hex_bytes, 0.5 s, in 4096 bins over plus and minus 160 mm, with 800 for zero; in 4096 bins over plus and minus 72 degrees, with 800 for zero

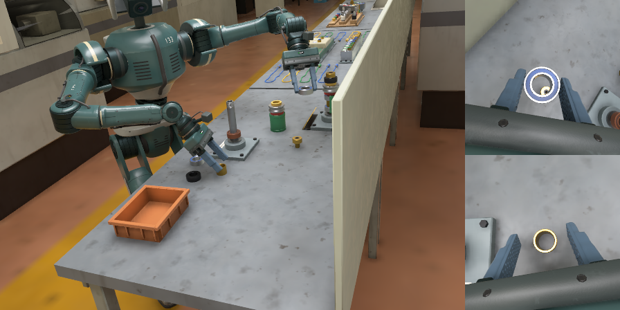R -102 578 1166, 59 80 -13, -22 0 -98, 64. L 181 417 1297, 4 79 -61, -100 0 -6, 46. Base. Camera 617, -5 43 90, 99 11 0

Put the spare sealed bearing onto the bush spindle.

B406363F98FD8096D0636800800800800800800AC1800800800
